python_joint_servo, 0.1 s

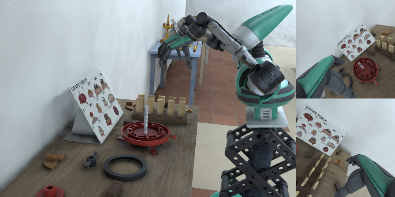R joints 118 35 -75 102 -104 97 -116, 514 -72 346, 0 0 -100, 100 0 0, 96, tips 15 -12 123, 21 106 124, 4 106 125, -13 107 122, -28 104 102. L joints 30 105 21 115 104 -87 29, 402 345 396, 0 0 -100, -100 0 0, 96, tips 15 12 123, 21 -106 124, 4 -106 125, -13 -107 122, -28 -104 102. Torso joints 212. Base. Camera 170 1688 697, 24 -92 -32, -96 -26 4
right.servo_j([2.052, 0.611, -1.307, 1.787, -1.819, 1.694, -2.016])
right.gripper.move(0.096)
right.move_thumb(0.015, -0.012, 0.123)
right.move_index(0.021, 0.106, 0.124)
right.move_middle(0.004, 0.106, 0.125)
right.move_ring(-0.013, 0.107, 0.122)
right.move_little(-0.028, 0.104, 0.102)
left.servo_j([0.518, 1.827, 0.362, 2.010, 1.818, -1.522, 0.515])
left.gripper.move(0.096)
left.move_thumb(0.015, 0.012, 0.123)
left.move_index(0.021, -0.106, 0.124)
left.move_middle(0.004, -0.106, 0.125)
left.move_ring(-0.013, -0.107, 0.122)
left.move_little(-0.028, -0.104, 0.102)
torso.move(0.212)
base.move(0.000, 0.000, 0.000)

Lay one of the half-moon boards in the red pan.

right.servo_j([2.053, 0.597, -1.311, 1.777, -1.822, 1.695, -2.014])
left.servo_j([0.524, 1.812, 0.354, 2.004, 1.809, -1.527, 0.506])
base.move(0.005, 0.025, -0.015)
